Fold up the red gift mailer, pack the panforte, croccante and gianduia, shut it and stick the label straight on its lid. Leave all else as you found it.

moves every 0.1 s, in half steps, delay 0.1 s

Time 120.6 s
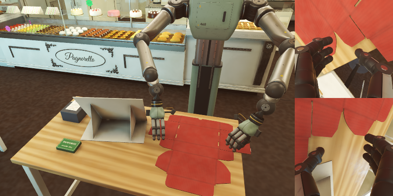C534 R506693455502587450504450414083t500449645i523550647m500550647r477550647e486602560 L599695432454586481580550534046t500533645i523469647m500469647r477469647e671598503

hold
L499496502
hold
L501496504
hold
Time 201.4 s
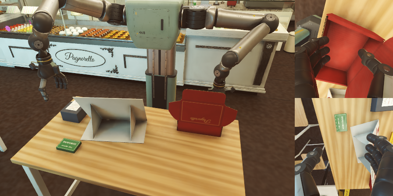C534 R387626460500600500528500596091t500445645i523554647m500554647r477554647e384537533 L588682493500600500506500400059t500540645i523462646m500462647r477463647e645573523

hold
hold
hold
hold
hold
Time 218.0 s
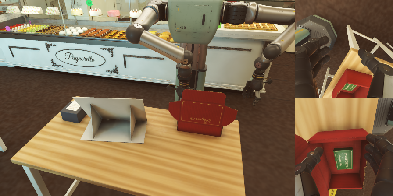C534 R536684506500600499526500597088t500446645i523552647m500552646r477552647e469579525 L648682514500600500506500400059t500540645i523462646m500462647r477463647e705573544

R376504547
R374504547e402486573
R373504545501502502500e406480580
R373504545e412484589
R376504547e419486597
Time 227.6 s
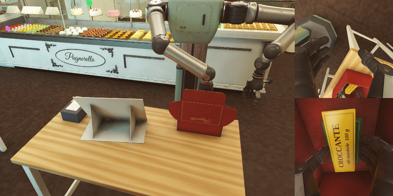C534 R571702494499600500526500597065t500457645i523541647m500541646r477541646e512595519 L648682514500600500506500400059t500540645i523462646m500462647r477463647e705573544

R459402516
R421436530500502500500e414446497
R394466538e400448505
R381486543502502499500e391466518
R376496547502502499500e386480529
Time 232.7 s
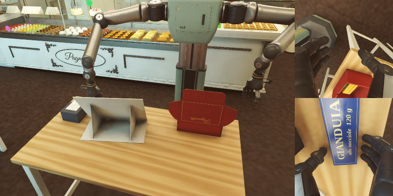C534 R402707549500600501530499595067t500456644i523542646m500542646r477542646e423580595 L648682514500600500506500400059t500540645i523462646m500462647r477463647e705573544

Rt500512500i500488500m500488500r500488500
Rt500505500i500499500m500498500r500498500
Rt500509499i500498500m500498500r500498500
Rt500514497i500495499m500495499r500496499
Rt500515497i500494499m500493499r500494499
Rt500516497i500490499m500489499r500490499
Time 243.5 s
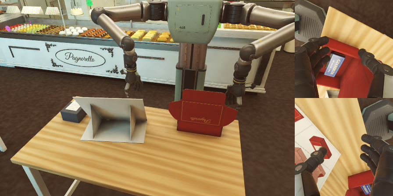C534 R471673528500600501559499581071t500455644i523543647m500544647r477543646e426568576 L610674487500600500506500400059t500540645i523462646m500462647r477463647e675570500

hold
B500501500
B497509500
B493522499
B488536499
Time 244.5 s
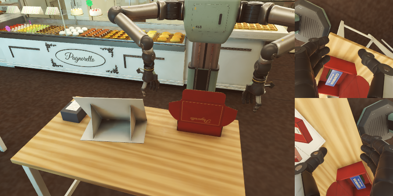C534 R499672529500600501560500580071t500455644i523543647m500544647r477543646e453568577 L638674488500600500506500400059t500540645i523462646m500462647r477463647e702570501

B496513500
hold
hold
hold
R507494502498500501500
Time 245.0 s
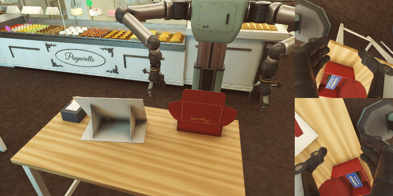C534 R505673530500600501560499580071t500455644i523543647m500544647r477543646e460569577 L643674488500600500505500400059t500540645i523462646m500462647r477463647e708570500

hold
hold
hold
hold
hold
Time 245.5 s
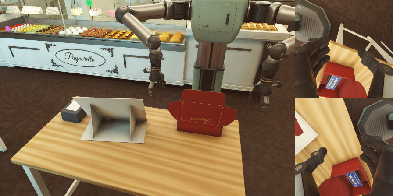C534 R506672530500600500560500580071t500455644i523543647m500544647r477543646e460568577 L645674488500600500506500400059t500540645i523462646m500462647r477463647e709570500

R510492454488504503500t500502500i500499500m500499500r500499500 L467492472489492505500t500499500i500501500m500501500r500501500
R521484405474508505500t500505500i500495500m500495500r500495500 L436484441475486509500t500495500i500504500m500505500r500504500
R526482385471508506500t500506500m500492500 L424482428472484510500i500502500m500502499r500502499
R525484387471508506500i500495500m500495500r500495500e525496439 L424484428472484512500t500486498i500507500m500507499r500507499
R525484387469510507500t500505500i500495500m500495500r500495500 L423482430472484512500t500498500i500502500m500502500r500502500
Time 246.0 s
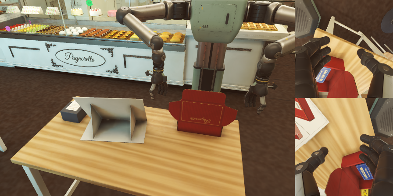C534 R509670513497599486563513576064t500458644i523540647m500540647r477540646e463568570 L633672477496599486514487402054t500537645i523464646m500465647r477465647e703570496

R524482398471510506500t500505500i500495500m500495500r500495500 L429482439474484509500t500493499i500504500m500504500r500504500e443498468
R516488439482506503500t500505500i500496500m500496500r500495500 L457488464483490507500t500504500i500500501m500499500r500499500e464496481
Rt500507500i500497500m500497500 L487494489i500499500m500499500
Rt500501500i500499500m500499500r500499500 Lt500504501i500499500
R501496504t500503500i500498500m500498500r500498500
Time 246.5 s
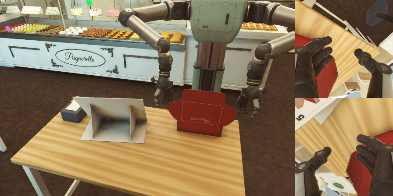C534 R513668491492595468567529568051t500465644i523534647m500534647r477534646e469568559 L618669463491594468526471408047t500532644i523467647m500468646r477468646e692569490

Rt500499500i500499500m500499500r500499500
Rm500500499
Rm500501500 L502500499
R500500500 L502500499
L502500501
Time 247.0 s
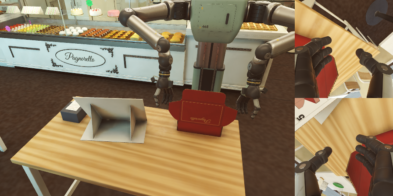C534 R513667491492594468567529568049t500465644i523533647m500533646r477533646e469568559 L619669463491594468526471408049t500535645i523467647m500467646r477467646e693569490

hold
hold
hold
R536498494500502500500 L466498513500496500500
R569496485499504498500 L432498523501492502500
R582496480499506496500 L416498527501490502500
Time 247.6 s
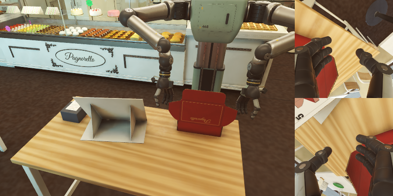C534 R516667491492594468568529568050t500465644i523533647m500533647r477533646e470568557 L616669464492594468527471408049t500535645i523467647m500467646r477467646e690570489

R576498483501512496500 L420496526502486501500
R559496490500526492500 L440494523504472507500
R537494498496538487500e522504475 L464494518504460513500
R527494501494544485500e515504486 L477494515502454516500e474506495
R522494504494544485500 L481494514502454516500e476492494
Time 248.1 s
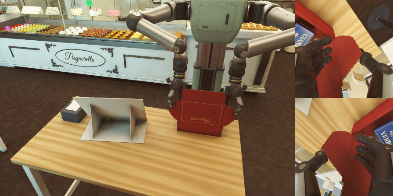C534 R533667486492595469581524553050t500465644i523533647m500533647r477533646e480570544 L598668469493595469548476416050t500535645i523467647m500467646r477467646e671572484

R518496512492542486500 L490496517498458517500e482482497
R514500521490540486500 L496498524497460518500t500500499e491492498
R513498523486538487500 L499498527494462516500e489500497
R513498523486538487500t500501501r500500501 L499500527494462516500r500501500e478490496
R517498522489536489500 L495498526494464516500t500499500e472488495
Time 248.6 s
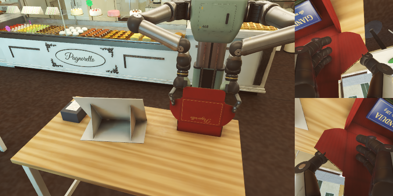C534 R538666490491593463598514512051t500464644i523533647m500533647r477534647e481574543 L595668475491593464582486445050t500535645i523467647m500467646r477466646e665569483

R520500519490532488500r500499500 L491498527496468516500e470490496
R522502519490532486500t500502500 L489500526498468515500e464488497
R524502518490530486500t500503500e515498486 L489502526498470515500t500498500r500501500e466492497
R528504519489524491500e526490474 L485504529495478514500t500497500e456494500
R532506518488516495500t500504500e531498471 L483506530492484510500e444492501
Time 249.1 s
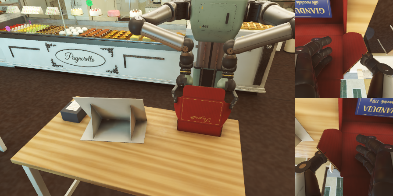C534 R542667494490590458599503484052t500463645i523533647m500533647r477532647e483575541 L593668481490590458595497470051t500537645i523467647m500467646r477468646e658567482

R534506518488512495500t500505499e535494470 L481506528490488509500t500496500e438496501
R532506518489512497500e540492464 L483508528491490507500r500499500e438498509
R520504511e529494476 L488504518495494504500t500495499e458498507
R510500506t500505499 L496500507499498502500t500495499
R504498501500500500500t500505499
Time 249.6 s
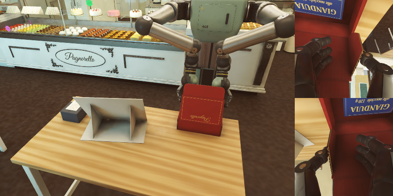C534 R549669498488586451596498472051t500464645i523533647m500533647r477533647e492573533 L589670487488586451598502480051t500536645i523467647m500467646r477468646e643565483

hold
hold
Lt500496500
hold
hold
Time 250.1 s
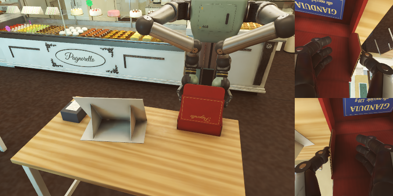C534 R549669498488586451596497472050t500465645i523533647m500533647r477533647e493573533 L589670487488587451598503480049t500534645i523467647m500467646r477467646e644565483

hold
hold
R476476517502490506500t500501500i500497500m500497500r500497500e486454508 L525476499498514492500t500499500i500503500m500503500r500503500
R453450532503484512500i500495500m500495500r500495500e466428526 L548452499496526487500t500494499m500502500r500502500e556452499
R463432537499488502500t500499500i500495500m500495500r500495500e447440548 L552428507497522490500t500487497i500507499m500506499r500506499e547422506
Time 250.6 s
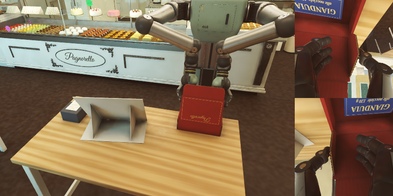C534 R547667499488586451597499475049t500466645i523533647m500533647r477532647e492569534 L591668486488587452597500476048t500533645i523467647m500468646r477468646e646564483

R482432538492496486500i500495500m500495500r500495500 L546416516500518492500t500481495i500509498m500508499r500509499e540400516
R496466532487506468500i500495500m500495500r500495500 L547432514506528484500t500503501i500501500m500500501r500500501
R506498521483512455500t500503500i500499500m500499500r500499500 L549452503512540476500i500497501r500497501
R511516511483514453500t500514498i500495499m500495499r500495499 L543468492514542475500m500496501
R512518505481514455500t500503500i500498500m500498500r500499500e424602668 L539476489513540478500e583494516
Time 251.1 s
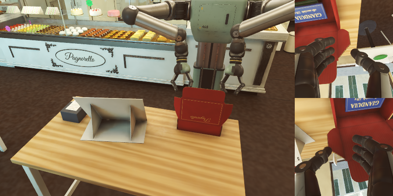C534 R543656507504583444595479476043t500465645i523526647m500526647r477525647e471566556 L604651488487590458586489450037t500526644i523472646m500472647r477472647e664544487

R510518508482512457500t500503500e451600661 L530480488509540479500i500499500e559498511
R507520509483512459500t500500501e473576636 L518480483507540481500t500501500
R508522508482512457500t500511498i500495499m500495499r500495499e491554596 L510478475505540482500
R510524508479514454500t500501500i500501500m500499500r500500501 L496478462502544483500
R512528507478516450500t500501500m500501500r500501500 L481476447499552482500
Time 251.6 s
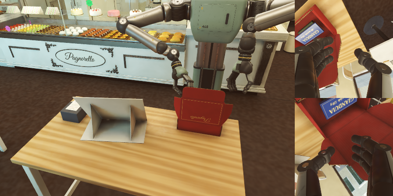C534 R547661508527567431575440471032t500473645i523523646m500523646r477523646e459588591 L611645484491595470558480421044t500532645i523470647m500470647r477470647e680541490

R514532506475516447500t500498501i500502500 L475476439499556482500
R519532507474516445500i500501500 L473474439499556482500
R520532505475518447500 L471474442499556482500e471480500
R527532499477516448500 L470474444498556484500e465480499
R532530481481514455500 L454480455498550486500e449484495
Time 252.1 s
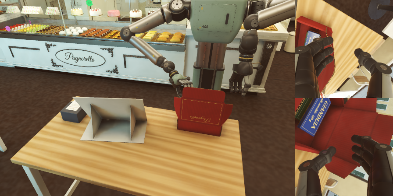C534 R551667509539534414532408479032t500474645i523524646m500524646r477524647e464604597 L604639467493596474507474404044t500532645i523470647m500470647r477470647e676537491

R534526459485510469500 L436486470499542488500
R535518445491506482500 L420498495498526492500
R531512440e534532449 L408506519
R520506459 L408512534
L408512536498500501500
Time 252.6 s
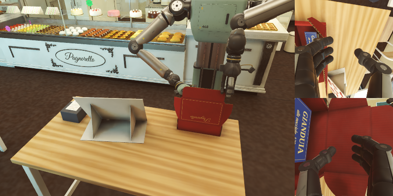C534 R559673497539513409505401488032t500474645i523524646m500524646r477524646e476621587 L585637462494597475475474407044t500532645i523470647m500470647r477470647e656535489

R502498501 L409512538
L410510535e408514513
L440508525e437510511
L480502510e476504504
hold
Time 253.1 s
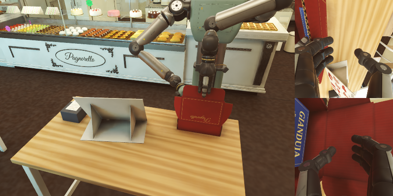C534 R560674495539513409505401488032t500474645i523524646m500524646r477524646e476622585 L561640471494597475474474407044t500532645i523470647m500470647r477470647e633539491

hold
hold
hold
L501498502
R501498504 L502496501i500499500
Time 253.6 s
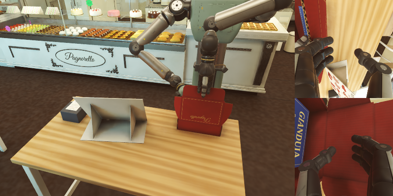C534 R560674495539514409506401488032t500474645i523524646m500524646r477524646e476621585 L561640471493597475475474407044t500532645i523470647m500470647r477470647e633538491

hold
hold
hold
hold
R507500494 L507502519
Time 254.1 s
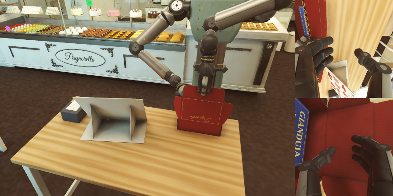C534 R560674495539514409506401488032t500474645i523524646m500524646r477524646e476621586 L561640471493596475475474407044t500532645i523470647m500470647r477470647e633538491

R509500487502502499500 L512506536
L514506542
R504498499500500500500 L514506542
L511508540
L511510540502500499500
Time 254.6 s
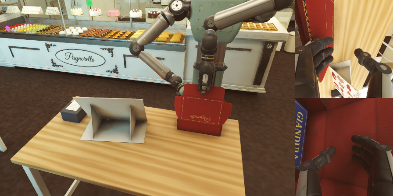C534 R561674493538514409505401487032t500474645i523524646m500524646r477524646e477622584 L563642479493596474475474407044t500532645i523471647m500470647r477470647e634538491

L513514540
Rr500501501 L513520538
L511526532i500498500
R497496503r500505502 L510530528
R482490538 L510530520m500498500r500497500
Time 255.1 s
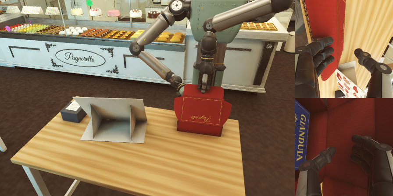C534 R561674494538514409505401487032t500474645i523524646m500524646r477520645e477622585 L566646489493597475475474407043t500532645i523471647m500471647r477472647e633541490

R467484577r500506502 L508530512i500498500e489514499
R461484600r500502500 L504528507m500498500r500497500
R464484595r500500499 L504528505
R479490560r500499499 L502536499r500496501
L500542494m500496501
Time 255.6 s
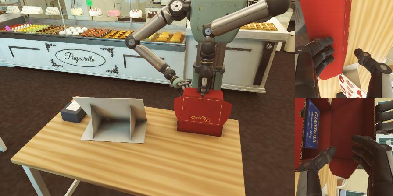C534 R552670515538514409505401487032t500474645i523524646m500524646r477525647e470616598 L566653491494597476475475407042t500532645i523471646m500472646r477472646e631544490

Rr500499500 L502532491r500495501
hold
R502498501r500502501 Li500497501m500496501
Rr500503501 Lr500501500
Rr500503501 Lr500502500
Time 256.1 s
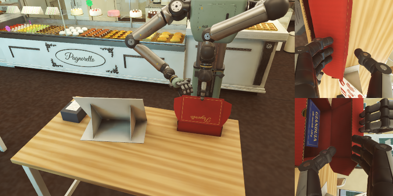C534 R551670515538514409505401487032t500474645i523524646m500524646r477523646e470615600 L566658490494597476474475407044t500532645i523470646m500469646r477467647e630548489

Rr500501500 L502504499
R504500499 Li500497502m500501500r500502500
Lm500502500
hold
hold
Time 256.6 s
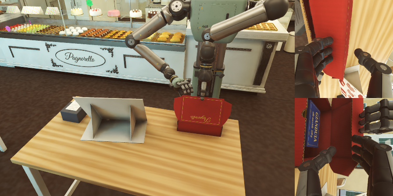C534 R552671515538514409505401487032t500474645i523524646m500524646r477524647e470615600 L566658491494597476474475407045t500532645i523470646m500469647r477470647e630548489

R489490505505484517500 L501510496t500498500i500500501m500502500r500502500
R474484509509466533500 L500516494t500495500i500505500m500505500r500505500
R466480512511460539500 L500518494m500505500r500505500
R466480512511460539500 L500518494t500495500i500505500m500505500r500505500
R468478511511460539500 L502518491t500497499i500501500m500501499r500501499
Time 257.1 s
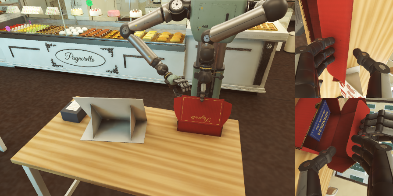C534 R546668517553530421531406486032t500474645i523524646m500524646r477524647e462599603 L566660490494597476475475407036t500528645i523474646m500474647r477474647e630549489

R470478512511460539500 L502516493t500494498i500502500m500503499r500503499
R470478512513458538500 L503512495
R470480510513458538500 Lt500496499
R470478510511460539500
R470478510511460540500
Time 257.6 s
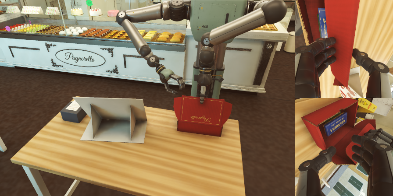C534 R538663521562557447566425496032t500474645i523524646m500524646r477524647e457581611 L566663489494597476475475407030t500524644i523475646m500476646r477476646e629551489

R472478510513460540500
R472478510513460538500
R474480509511460539500e497480443
R474480509511460539500e498474434
R474480511511460540500
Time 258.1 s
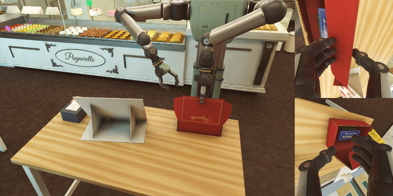C534 R529659524551582475586452518032t500474645i523524646m500524646r477524647e457575604 L566663489494597476474475407030t500524644i523475646m500476646r477477646e629552488

R476480511511462539500
R487486506508476523500
hold
R501498502501498504500
hold
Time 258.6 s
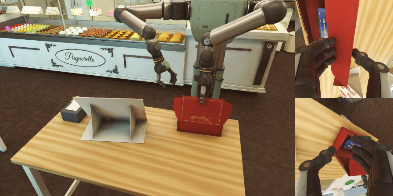C534 R524656526537593490588469535032t500474645i523524646m500524646r477524647e457570592 L566663489494597476475475407030t500524644i523475646m500476646r477477646e629552489

Lt500497500i500503500m500502500r500502500
hold
hold
R491502484489478499500 L508462512
R478504467479458500500 L515424523e519448507
